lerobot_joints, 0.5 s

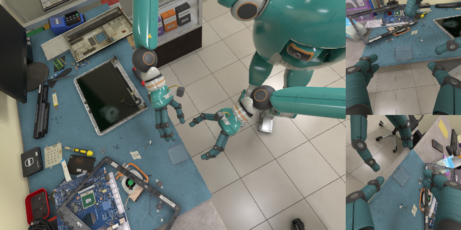R joints 30 127 -23 109 -8 29 147, 534 -360 120, 51 49 -70, 83 -8 54, 83, tips 0 -50 145, 12 49 147, -12 49 147. L joints 134 18 -101 90 -146 42 -6, 538 -279 80, 56 -63 -54, -79 -60 -11, 108, tips 0 63 145, 12 -62 147, -12 -62 147. Torso joints 325. Camera 725 -230 719, -35 -23 -91, -32 94 -12
{"right_j1.pos": 30.1, "right_j2.pos": 127.5, "right_j3.pos": -22.8, "right_j4.pos": 108.6, "right_j5.pos": -7.5, "right_j6.pos": 28.6, "right_j7.pos": 147.3, "right_grip.pos": 66, "right_thumb_x.pos": 0.0, "right_thumb_y.pos": -50.4, "right_thumb_z.pos": 145.4, "right_index_x.pos": 11.5, "right_index_y.pos": 49.5, "right_index_z.pos": 146.9, "right_middle_x.pos": -11.5, "right_middle_y.pos": 49.5, "right_middle_z.pos": 146.9, "left_j1.pos": 133.8, "left_j2.pos": 17.8, "left_j3.pos": -100.7, "left_j4.pos": 89.6, "left_j5.pos": -145.6, "left_j6.pos": 41.5, "left_j7.pos": -5.8, "left_grip.pos": 85, "left_thumb_x.pos": 0.0, "left_thumb_y.pos": 62.7, "left_thumb_z.pos": 145.2, "left_index_x.pos": 11.5, "left_index_y.pos": -62.3, "left_index_z.pos": 147.0, "left_middle_x.pos": -11.5, "left_middle_y.pos": -61.7, "left_middle_z.pos": 146.6, "t1.pos": 325.0}

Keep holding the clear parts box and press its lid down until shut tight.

{"right_j1.pos": 30.1, "right_j2.pos": 127.5, "right_j3.pos": -22.8, "right_j4.pos": 108.6, "right_j5.pos": -7.5, "right_j6.pos": 28.5, "right_j7.pos": 147.3, "right_grip.pos": 66, "right_thumb_x.pos": 0.0, "right_thumb_y.pos": -50.8, "right_thumb_z.pos": 145.6, "right_index_x.pos": 11.5, "right_index_y.pos": 50.0, "right_index_z.pos": 146.8, "right_middle_x.pos": -11.5, "right_middle_y.pos": 50.0, "right_middle_z.pos": 146.8, "left_j1.pos": 135.2, "left_j2.pos": 19.3, "left_j3.pos": -100.5, "left_j4.pos": 91.4, "left_j5.pos": -143.1, "left_j6.pos": 41.3, "left_j7.pos": -6.9, "left_grip.pos": 85, "left_thumb_x.pos": 0.0, "left_thumb_y.pos": 62.7, "left_thumb_z.pos": 145.3, "left_index_x.pos": 11.5, "left_index_y.pos": -62.6, "left_index_z.pos": 147.0, "left_middle_x.pos": -11.5, "left_middle_y.pos": -61.8, "left_middle_z.pos": 147.0, "t1.pos": 325.0}
